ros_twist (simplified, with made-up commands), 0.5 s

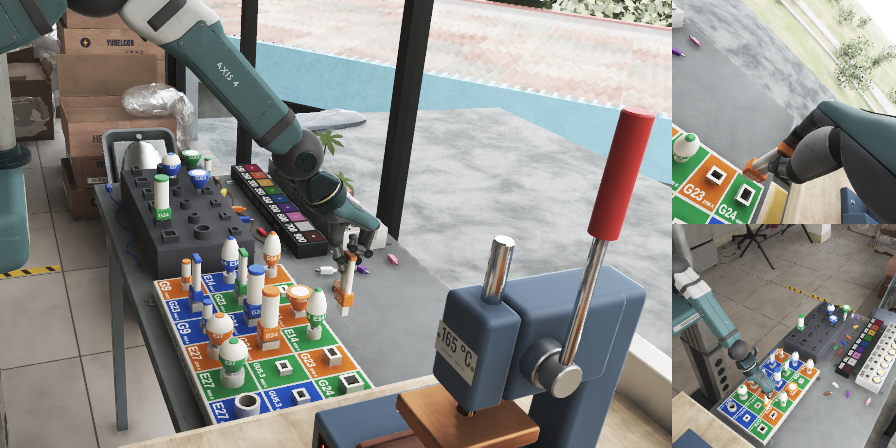R 62 682 248, 0 -1 -100, 3 100 -1, 0, tips 15 38 124, 16 55 126, 6 45 63. Base. Camera 940 211 787, -81 41 -42, 40 91 10

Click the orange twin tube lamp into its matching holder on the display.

twist: {linear: {x: -0.054, y: 0.007, z: -0.149}, angular: {x: 0.07, y: 0.01, z: 0.07}}
gripper: {position: 0.000}
thumb: {thumb_x: 0.000, thumb_y: 0.000, thumb_z: 0.000}
index: {index_x: 0.000, index_y: 0.000, index_z: 0.000}
middle: {middle_x: 0.000, middle_y: 0.000, middle_z: 0.000}
cmd_vel: {linear: {x: 0.000, y: 0.000}, angular: {z: 0.000}}
